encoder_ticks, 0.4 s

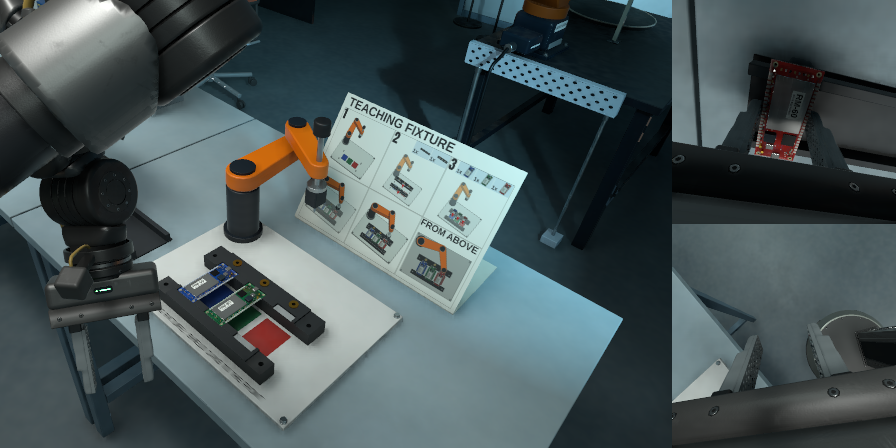R joints 121 -7 -116 137 -68 25 136, 307 -164 219, -3 -50 -87, -100 6 0, 50. L joints 81 78 -116 122 -60 -20 156, 304 470 12, 0 0 -100, 44 -90 -1, 48. Torso joints 819. Base. Camera 338 -586 758, 36 70 -62, 92 -39 10
3428,1970,730,3611,1274,2331,3601,50,2966,2935,723,3441,1364,1820,3822,48,819,0,0,2048

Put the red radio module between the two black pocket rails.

3428,1970,730,3611,1274,2331,3601,50,2971,2937,725,3444,1358,1823,3824,32,819,0,0,2048
